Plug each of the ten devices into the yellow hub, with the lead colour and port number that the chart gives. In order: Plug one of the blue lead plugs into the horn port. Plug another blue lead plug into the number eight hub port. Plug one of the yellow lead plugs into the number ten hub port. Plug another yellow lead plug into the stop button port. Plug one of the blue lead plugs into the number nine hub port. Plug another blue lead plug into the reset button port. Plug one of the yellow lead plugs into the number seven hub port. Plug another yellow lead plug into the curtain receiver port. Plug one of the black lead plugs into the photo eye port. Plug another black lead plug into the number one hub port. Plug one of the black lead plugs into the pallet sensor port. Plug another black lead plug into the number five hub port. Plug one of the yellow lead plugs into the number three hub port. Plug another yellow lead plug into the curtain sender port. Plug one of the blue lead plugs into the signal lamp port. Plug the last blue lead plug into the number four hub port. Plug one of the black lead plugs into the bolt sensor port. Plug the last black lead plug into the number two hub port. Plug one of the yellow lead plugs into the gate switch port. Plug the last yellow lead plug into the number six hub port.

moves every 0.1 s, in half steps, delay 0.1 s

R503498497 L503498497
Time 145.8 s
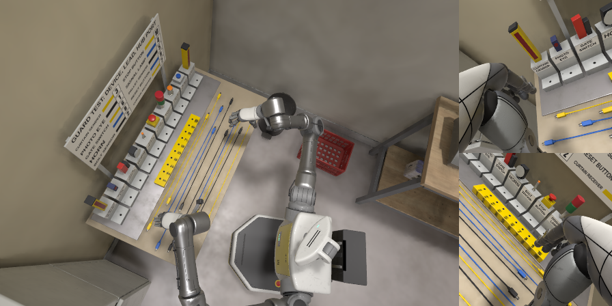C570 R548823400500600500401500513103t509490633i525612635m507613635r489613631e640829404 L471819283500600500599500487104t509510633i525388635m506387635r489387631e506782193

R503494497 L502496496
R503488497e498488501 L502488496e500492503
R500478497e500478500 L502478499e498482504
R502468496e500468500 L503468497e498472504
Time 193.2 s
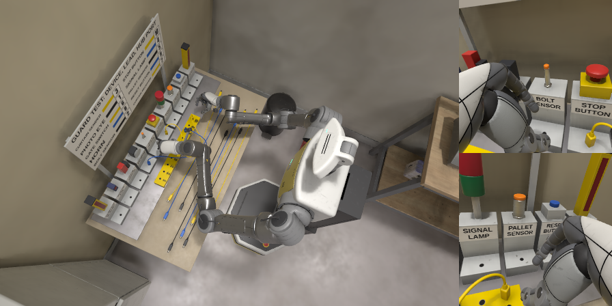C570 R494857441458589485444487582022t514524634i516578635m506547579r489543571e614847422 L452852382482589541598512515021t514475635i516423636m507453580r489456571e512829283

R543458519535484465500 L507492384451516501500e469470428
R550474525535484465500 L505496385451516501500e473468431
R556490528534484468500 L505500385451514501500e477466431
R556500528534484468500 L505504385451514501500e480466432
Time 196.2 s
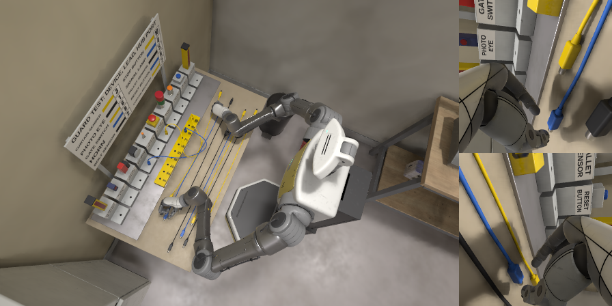C570 R525888458524571566408496538016t515528634i516573636m507547580r489543571e618835441 L454888297469570436591504460012t515469635i517429636m507453580r489456571e509818238

R502518499i500494500 L504518498t501495500i500506500
R502508499t500504500i500494500 Lt501495500i501507500
Rt501505500i500494500 L502502499t501495500i501507500
R502498499t501506500i501494500 Lt500499499i500503499
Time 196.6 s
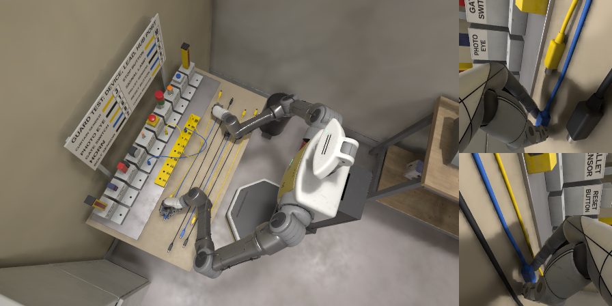C570 R525892458524571566408496538009t515531634i517566636m507547580r489543571e618836439 L454892297468570436591504459004t516464635i517435636m507453580r489456571e511821239

Ri501494500 Lt501487496i502514495m500500498r500500498
Lt503474490i505525489m500500496r500500497
Rt501512496i502487495m500500499r500500499 Lt504466484i506532483r500500497
Rt502525490i504476488m500500497r500500497 Lt504467485m500500497r500500497
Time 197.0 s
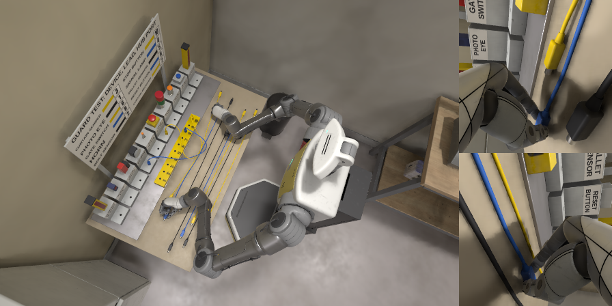C570 R525892458524571566408496538003t516535635i517562636m507547580r489543571e618836439 L454892297468571437591504459001t516462634i517438636m507453577r489456569e511821239

Rt504534484i506468482m500500496 Lt504467485i507532484m500500497r500500497
Rt504533485i505469483r500500497 Lt504467485m500500497r500500497
Rt504532486i504468483m500500497r500500497 Lt504467485m500500497r500500497
Rt504532486m500500497r500500497 Lt504467485m500500497r500499497
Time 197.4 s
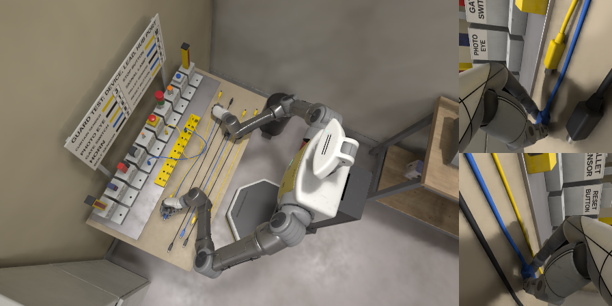C570 R525892458524571566408496538001t516537634i518561635m507547576r489543567e618836439 L454892297468571437591504459001t516462634i517438636m507452574r489456565e511821239

Rt504532486m500500497r500500497 Lt504467485m500500497r500499497
Rt504532486m500500497r500501497 Lt504467485m500500497r500499497
Rt504532486m500500497r500501497 Lt504467485m500500497
Rt504532486m500500497r500501497 Lt504467485m500500497r500499498
R503498501t504533486m500500497 Lt504467485m500499498
Rt504533486m500501497r500501498 Lt504467485r500498499
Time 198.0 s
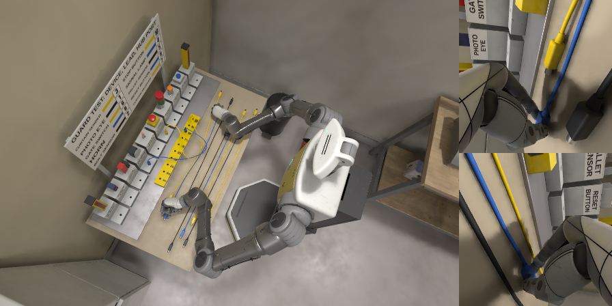C570 R525892458524571566408496538001t516536634i517561635m507547571r489545562e618836439 L454892297468571437591504459001t516462634i517438636m507452569r489455561e511821239

Rt504532486 Lt504467485i507533483m500499499
Rt504532486m500501498r500502499 Lt504467485
Rt504533486 Lt504467485
R503484497t504533486 L507478501503500501500t504467485
R508460492497502503500t504533486 L520444507505498502500t504467485e489482485
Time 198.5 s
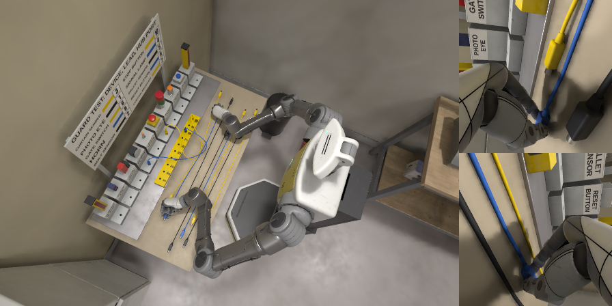C570 R525892458524571566408496538002t516536634i517561635m507549568r489547560e618836439 L454892297468571437591504459001t516462634i517438636m507451568r489453560e511820239

R516436487489504509500t504532486 L539414510514494503500t504467485e492478475
R528422484479508518500t504532486 L559396512527486502500t504467485e505484465
R539414484473512524500t504533486 L576390515536482502500t504467485e515494468
R547416482472514525500t504533486 L586398522539480505500t504467485e521510482
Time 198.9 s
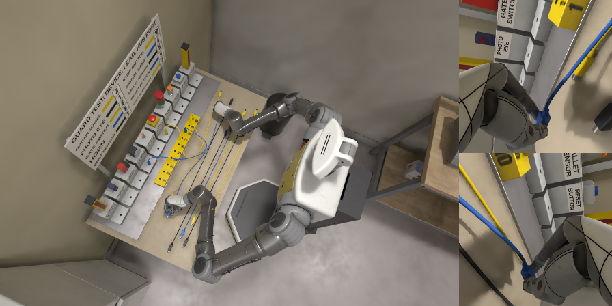C570 R528878455519580557410491543002t516536634i517561635m507549568r489547560e627834443 L464873300471579446594511466001t516462634i517438636m507451568r489453560e512817231

R549420483472514525500t504533486 L582414543539478505500t504467485e519530514
R548422486472514525500t504533486 L568430573538480503500t504467485e510546554
R528426499470514526500t504533486 L551446600538480503500t504467485e505556589
R494430516470514526500t504533485 L537460617538480503500t504467485e517568612
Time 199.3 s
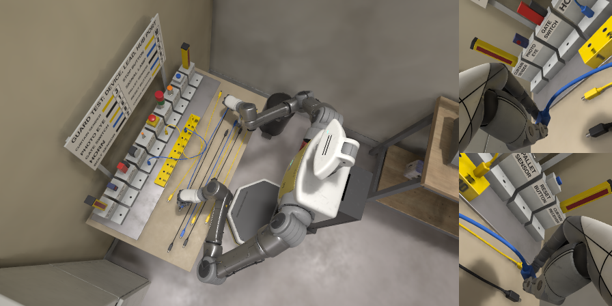C570 R537863451508591540416485552002t516536634i517561635m507549568r489547560e638832444 L479858309474590466596521482001t516462634i517438636m507451568r489453560e515822234

R459442531470514526500t504533485 L527470623538480503500t504467485e540576624
R438460537472514525500t504533486 L520478624538480503500t504467485
R430472539472514527500t504532486e458502503 L516482624539480505500t504467485
R426482540472512527500t504532486 L511486623540480507500t504467485
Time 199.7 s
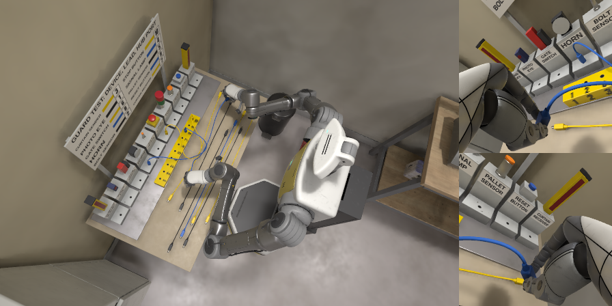C570 R529852456493598518425483564002t516536634i517561635m507549568r489547560e636831445 L485852336477597489597524504001t516462634i517438636m507451568r489453560e521836259

R424488541472512527500t504533485i506469484 L509490622542482506500t504467485
R424492541471514528500t504533485 L507494623542482506500t504467485e526510597
R426494540471514530500t504533485 L507496623542482506500t504467485e524502596
R426498540473512529500t504532486 L504496622542482506500t504467485e529498594
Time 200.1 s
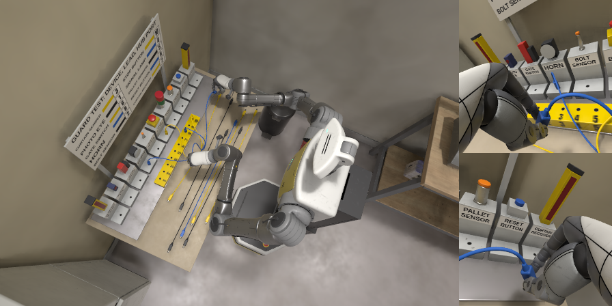C570 R512849465475597498435485575002t516537634i518561635m507549568r489547560e626832445 L487850365473595514594523525001t516462634i517438636m507451568r489453560e527841283

R423504539473514529500t504532486 L502498623544482505500t504467485e533492592
R423510539472514527500t504532486 L503502625542482506500t503467485e528484590
R427520538472514527500t504532486 L501508624541482504500t503467485e501468584
R432532533473514529500t504532486 L498512623543482503500t503467485e475446580
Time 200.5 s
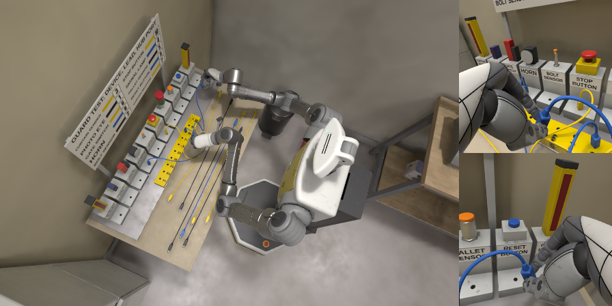C570 R493851474453586479446491584002t516537634i518561635m507549568r489547560e612834440 L487850397465585540587514547001t516462634i517438636m507451568r489453560e533837308

R442552527476512525500t504532486 L487528612539486505500t503467485e463436572
R458570518480510519500t504532486 L474554592530488505500t503467485e465434565
R472576510488508514500t504532486 L468574562520492502500t503467485e470442552
R484570504t504532486 L471582528t503467485e477456534
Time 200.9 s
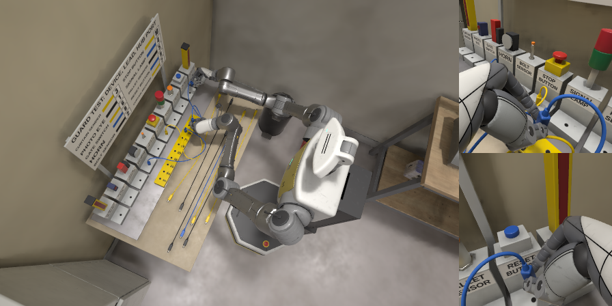C570 R481860480439573469453498588002t516537634i518561635m507549568r489547560e605836436 L485856419458573554582505558001t516462634i517438636m507451568r489453560e528827320

R494558501t504532486 L477576503t503467485e485470522
R498542496t504532486 L487560495t504467485e496482515
R500526496t504532486 L493538494t504467485e498490512
Rt504532486 Lt504467485e499494507
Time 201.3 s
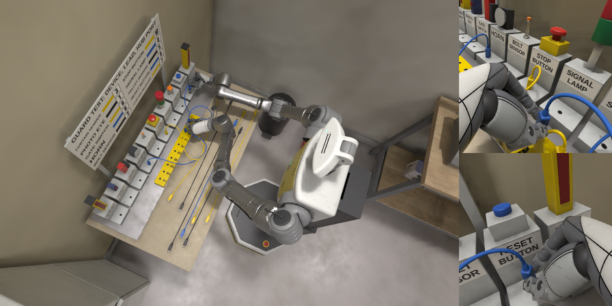C570 R479874480437571469455498589002t516537634i518561635m507549568r489547560e601838431 L480873424456570556581503559001t516462634i517438636m507451568r489453560e526820326

R502500499t504532486 L500502496t504467485
Rt504532486 Lt504467485
Rt504532486 Lt504467485
Rt504532486 Lt504467485
Rt505532486 Lt504467485
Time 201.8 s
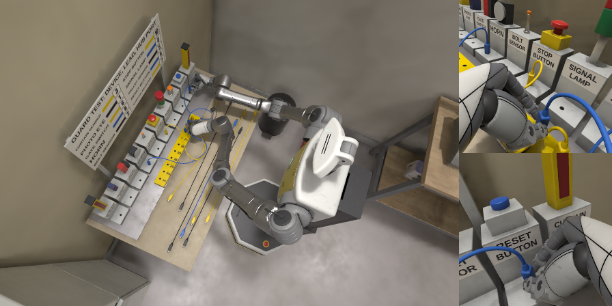C570 R479875481437571470455498589002t516537634i518561635m507549568r489547560e601838431 L480874424457571556581502559001t516462634i517438636m507451568r489453560e525819326

R500496496t505532486 Lt504467485
Rt505532486 Lt504467485
R500496496t505532486 Lt504467485
Rt505532486 Lt504467485
Rt505532486 Lt504467485
R501498497t505532486 Lt504467485
R501500497t505532486 L500502496t504467485
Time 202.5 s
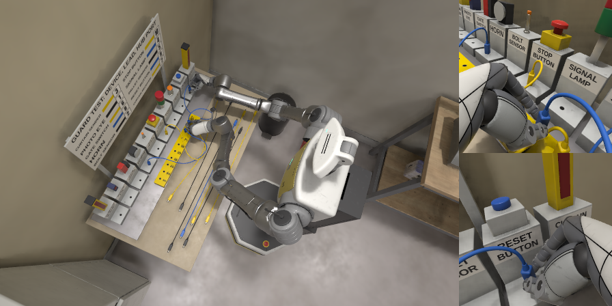C570 R479875480437571470455498589002t516537634i518561635m507549568r489547560e601838431 L480874424457571556581502559001t516462634i517438636m507451568r489453560e525819326

R501504497t505532486 L500508496t504467485e501494506
R501510497t505532486 L502512495t504467485e499490509
R501514497t505532486 L500514496t504467485e502492510
R501514497t505532486 L501516497t504467485e509498511
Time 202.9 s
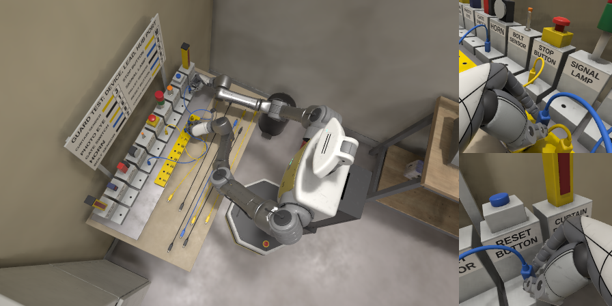C570 R479877481437571470455498589002t516537634i518561635m507549568r489547560e601838431 L480876423457571556581503559001t516462634i517438636m507451568r489453560e525819326

R501512497t505532486 L501516497t504467485
R501506497t505532486 L501510497t504467485
R501504497t505532486 Lt504467485
Rt505532486 L499504498499500498500t504467485
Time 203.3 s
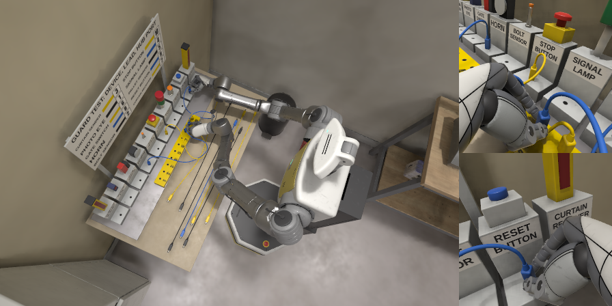C570 R479878480436571470455498589002t516537634i518561635m507549568r489547560e600838430 L480879423457570556581503559001t516462634i517438636m507451568r489453560e526819327

Rt505532486 Lt504467485
Rt505532486 Lt504467485
R501506497t505532486 L501506497t504467485
R501514497t505532486 L501514497t504467485
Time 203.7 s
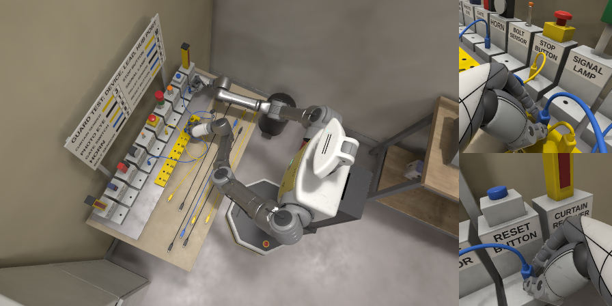C570 R479879480436571470455498589002t516537634i518561635m507549568r489547560e600838430 L479879423457571556581502559001t516462634i517438636m507451568r489453560e526819327

R501520497t505532486 L501520497t504467485
R502524499t505532486 L499524498t504467485
R502524499t505532486 L499524498t504467485
R499520498t505532486 L499520498t504467485
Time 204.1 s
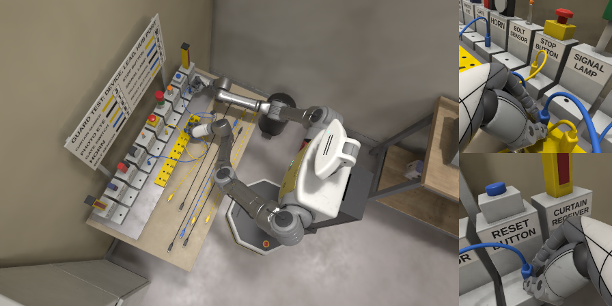C570 R479881480436571470455497589001t516537634i518561635m507549568r489547560e599838430 L480881423457570557581503559001t517462634i517437636m507451568r489453560e528819328

Rt505532486 Lt504467485
Rt505532486 Lt504467485
R501516497499500498500t505532486 Lt504467485
Rt505532486 Lt504467485
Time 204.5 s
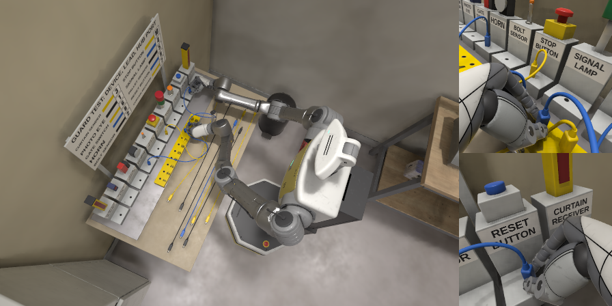C570 R479881480436570470455497589001t516537634i518561635m507549568r489547560e599838430 L480881423457570557581503559001t517462634i517437636m507451568r489453560e528819328

R501506497t505532486 L499508498t504467485
R501494497 L499496498t504467485
R501490497 L499492498t504467485
Lt504467485
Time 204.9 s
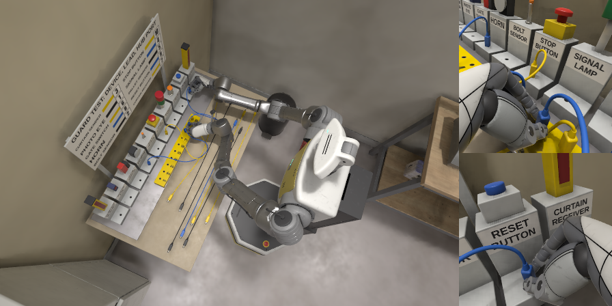C570 R478880481437571469455498589002t516537634i518561635m507548568r489547560e600839430 L479880423458571556581502559001t517462634i517438636m507451568r489453560e527819328

Lt504467485
Lt504467485
Rt505528489i505471486 Lt504467485
R501494497t502514496i502486495 Lt503472489i506528487m500501501r500501502
R501496497t500499500i501500500 L502498495t501488496i502512495m500501505r500503506
Ri500501500 Lt499504499i500496499m500501507r500501507
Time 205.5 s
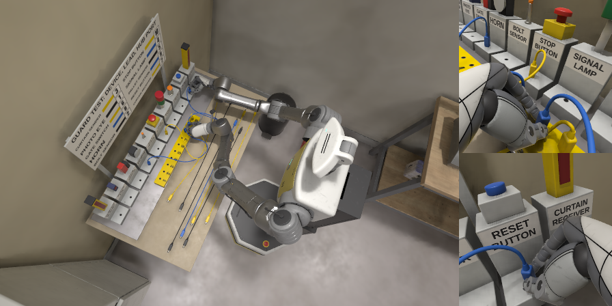C570 R478880481436571469455498589003t516536634i518562636m507548568r489547560e600839430 L479880423458571556581502559001t516462634i517437636m507451568r489454561e527819327

Lt499507500i499492500m500501510r500502509
Rt500500499i499500499 L500500496t499508500i499491500
Rt500499500i500501500 Lt499508501i499491500m500500505
R506492498t499496500i499506500m500500502r500499502 L502488488
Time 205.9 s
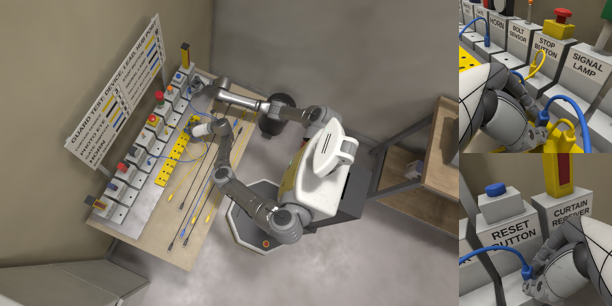C570 R479880481436571470455498589005t516534634i518564636m507548568r489547560e600838430 L480880424457571556581502559007t516467634i517434635m507453578r489456570e527819328

R509482501t499494500i499509500r500498505 L507470480t499505501i499492501e469488483
R515466504t500496500i499506500m500499507r500499506 L514444472i499492501e447476473
R522452506t500499500m500499504r500499506 L522418465t500499500i499494501e441474464
R525442507509496492500t500501500m500499508r500499505 L525402457487506499500t500497500i499499501e440468462
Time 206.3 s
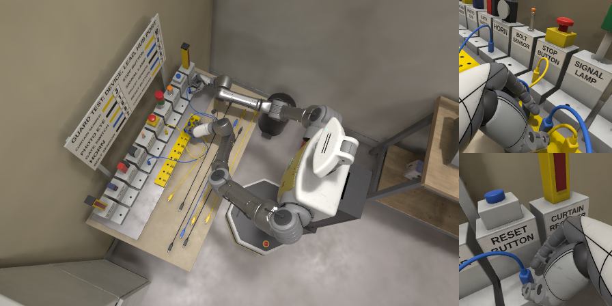C570 R480876481436571470455498589014t515529634i517571636m507548570r489545565e602838431 L481874421457571556581502559017t515473635i516426635m507453580r489456571e521817324

R525434509524490479500r500498504 L521396452468516496500i500503500e437452468
R521432508533486471500m500500506r500499503 L504416433456522495500t500498500i500505500e435450460
R519434505534484468500 L485446409452522494500e434452441
R522436501534482468500 L472468393450522495500e436452432
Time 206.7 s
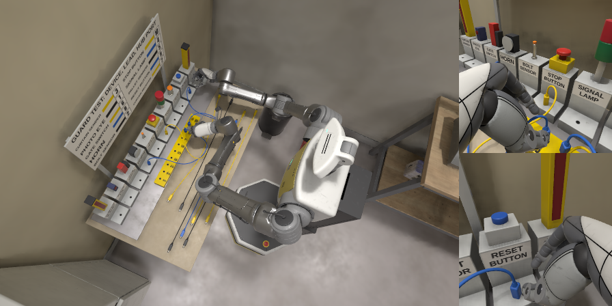C570 R486864484448582478449491586013t515530634i517572636m507547578r489543570e607834438 L485855409464581545586511549014t515470635i516427636m507453580r489456571e507809314

R530440500534482468500 L468482390450522495500e442452429
R542450497536484467500 L468490390452522494500e449450431
R553466492536484467500 L467496388451522493500e455450430
R561484489534484468500 L466498389449522493500e462450431
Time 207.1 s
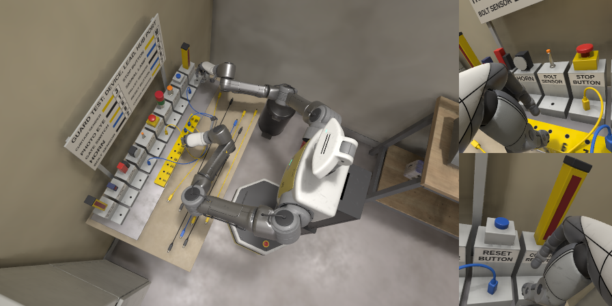C570 R494851485473596499435483574013t515530634i517571636m507547580r489544571e611825450 L478851382473595516594523525013t515470635i516429636m507453580r489456571e491796295

R562498487534484468500 L466502390450522495500e468452435
R561508485534484468500 L464504391452522494500e473452437
R560518483534484468500 L464510391451522493500e477450440
R556532483536484467500 L464516389452522494500e483456444
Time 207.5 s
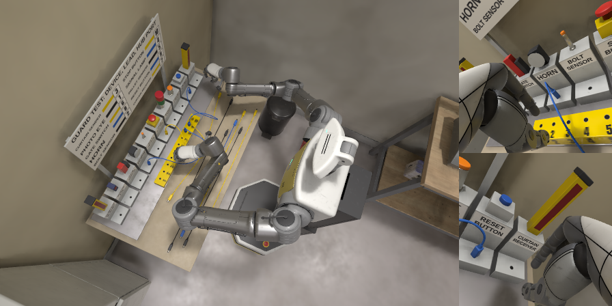C570 R507851484492598520425481563013t515530634i517571636m507547580r489544571e617822453 L471852361476596489597525503013t515470635i516429636m507453580r489456571e487789284

R548542484536484467500 L465522393452522494500e488462451
R539552485533486466500 L466530395452522494500e492470460
R529560487534486468500 L468538399452522494500e495478467
R519566490534484468500 L471556406452520494500e500496478
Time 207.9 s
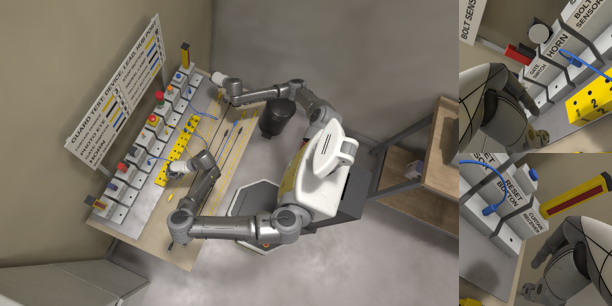C570 R519861482513587548413487548013t515530634i517571636m507547580r489544571e622822454 L462858334474586456596517476013t515470635i516429636m507453580r489456571e483779270

R513566490534484468500 L476574419455520495500e504516494
R508560492526490478500 L484580442466516497500e510540498
R505548496511494491500 L492572466484508498500
R504528498503498497500 L500548485
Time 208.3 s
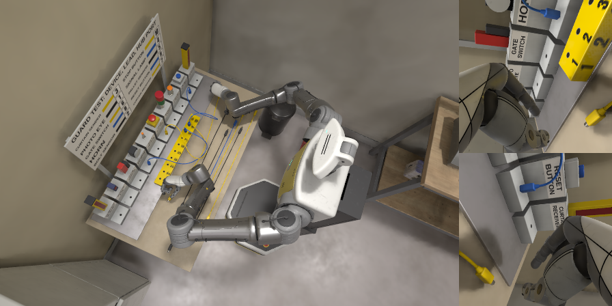C570 R521874481523571566408495538013t515530634i517571636m507547580r489544571e619826451 L457873319470571437592504461013t515470635i516429636m507453580r489456571e485786269

L502518495
R503500497
hold
hold
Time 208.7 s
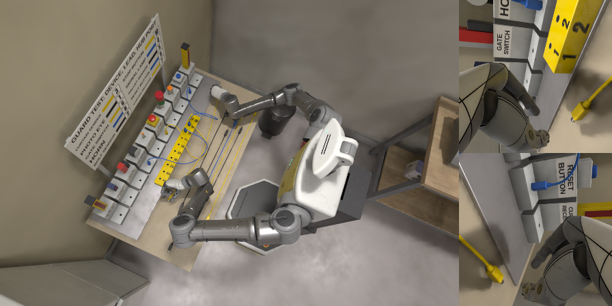C570 R522877481524571567407496537013t515530634i517571636m507547580r489544571e619826450 L457877318469571436592504460013t515470635i516429636m507453580r489456571e485787269

hold
R502498499
hold
R503498501
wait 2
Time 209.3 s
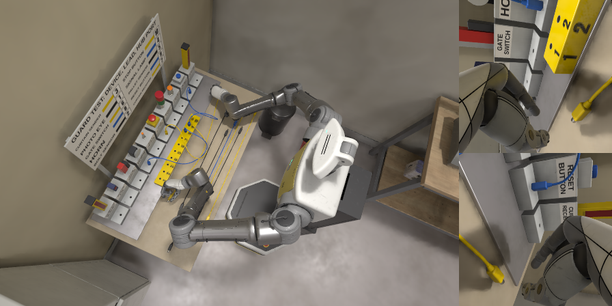C570 R522877481524571567407496537013t515530634i517571636m507547580r489544571e619826450 L457877318469571437592504461013t515470635i516429636m507453580r489456571e485787269

R504526500500492500500 L508532509498514501500
R507554501500486500500 L515562520498528501500
R507556501500488500500e506506493 L515562515500522500500e512536519
R504542500e497506493 L509550507500510500500e512528517
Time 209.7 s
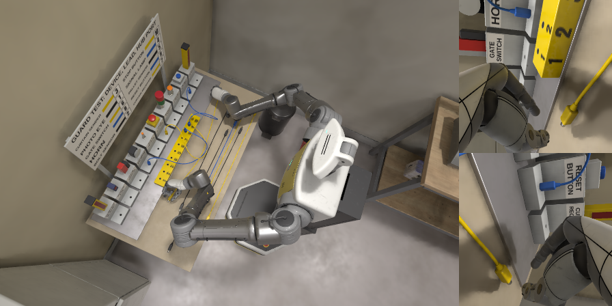C570 R522883482521571568406496533013t515530634i517571636m507547580r489544571e621827450 L458883320463570439588504452013t515470635i516429636m507453580r489456571e487791271

R502526499e494508492 L503534503
R503518497e495508493 L502522499
L502510499
R504502498
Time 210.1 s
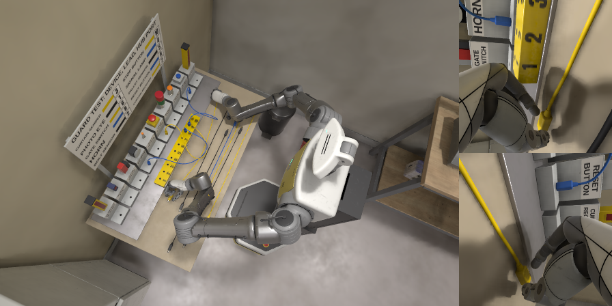C570 R522890482519571568405496531013t515530634i517571636m507547580r489544571e621828448 L458892321461570440585504448013t515470635i516429636m507453580r489456571e489797273

R504504498
R501510497
R501506497
hold
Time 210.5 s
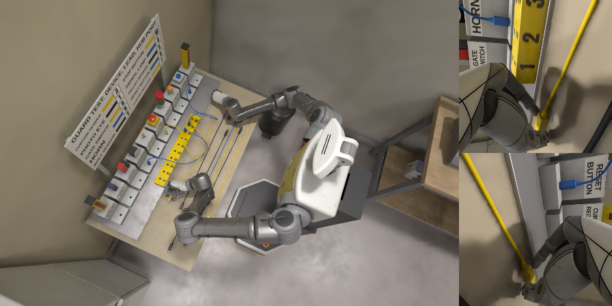C570 R523892482519571568405496530013t515530634i517571636m507547580r489544571e621829448 L459892321461570441585504448013t515470635i516429636m507453580r489456571e489797273

hold
Rt500503501i500495500 Lt501496500i501505500
Rt501504501i500494500 Lt501495500i501506500
Rt501505500i500494500 Lt501495500i501506500
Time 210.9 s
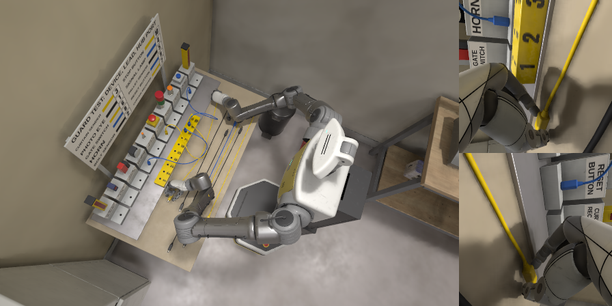C570 R523892482519571568405496530009t515532635i517568636m507547580r489544571e621829448 L459892321461570441585504448008t516467635i517433636m507453580r489456571e489797273

Rt501506500i501493500 Lt501495500i501506500
Rt501506500i501494500 Lt501495500i501506500
Rt500503500i500497500 Lt500499499i500502499
Rt501512496i502487495m500500499r500500499 Lt501487496i502513495m500500499r500500499
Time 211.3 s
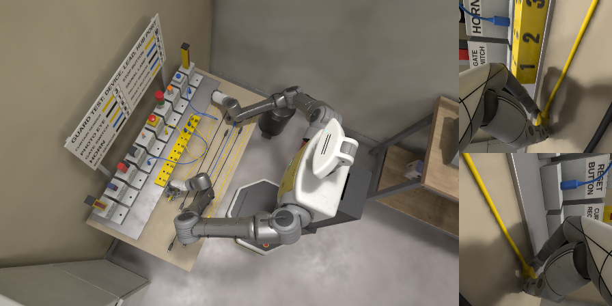C570 R523892482519571568405496530003t516536635i517564637m507547580r489544571e621829448 L459892321461570441585504448003t516464635i517436637m507453580r489456571e489796273

Rt503524490i505475489m500500496r500500497 Lt503475490i504525489m500500496r500500497
Rt504534484i507467482 Lt504466485i506532484
Rt504533484i507468483m500500497r500500497 Lt504467485m500500497r500500497
Rt504534485i507467483m500500497r500500497 Lt504467485m500500497r500500497
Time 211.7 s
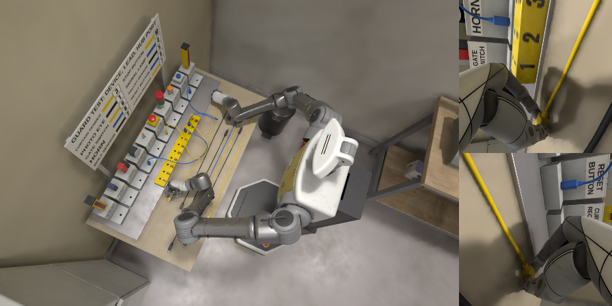C570 R523892482519571568405496530001t516537634i517562635m507547576r489544568e621829448 L458892321461570441585504448001t516463634i518438635m507453576r489456568e489796273

Rt504533485m500500497r500500497 Lt504468485m500500497r500500497
Rt504533485m500500497r500501497 Lt504468486m500500497r500500497
Rt504534484m500500497r500501497 Lt504468486m500500497r500499497
Rt504534485m500500497r500501497 Lt504468486i506532484m500500497r500499497
R505480496499502503500t504533485m500500497r500501497 L508480499504500500500t504468485m500500497r500499497
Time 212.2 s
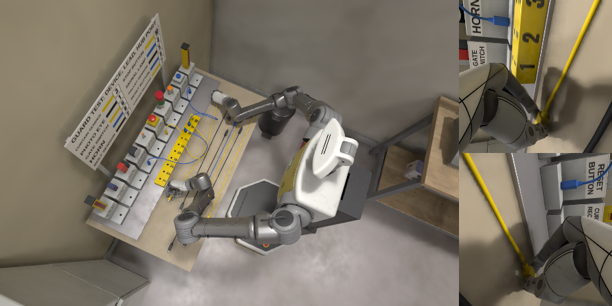C570 R523892482519571568405496530001t516537634i517562636m507547573r489545564e621829448 L459892321461570441585504448001t516462634i517438635m507452572r489456564e489797273

R512450488494502507500t504533485m500500497 L520446500508498499500t504468485m500500497
R526426480486506513500t504533485m500501497r500501498 L537416500520492496500t504468486m500499497r500499498e484454463
R544410477474512522500t504533485r500501499 L559400495535486496500t504468486e486452443
R561408476466516528500t504533485 L575398492543482495500t504468486r500498499e494462431
